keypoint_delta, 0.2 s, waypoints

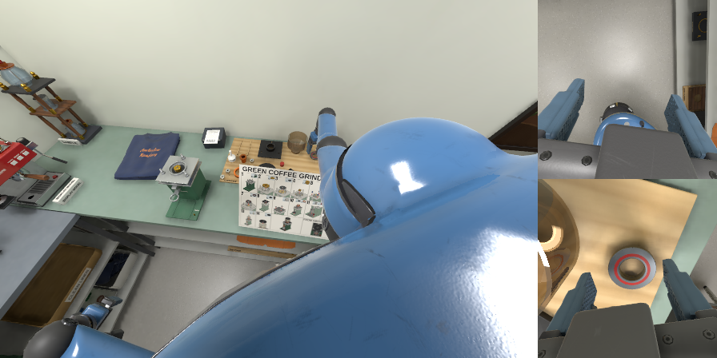R 264 735 717, -1 100 1, 96 1 28, 78. L -518 709 -38, -32 94 12, 37 1 93, 94. Base. Head -38 55. Camera 1597, 0 82 57, 100 0 0

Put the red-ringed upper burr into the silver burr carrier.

R502505498499501505501501500 L500501500 B500500500
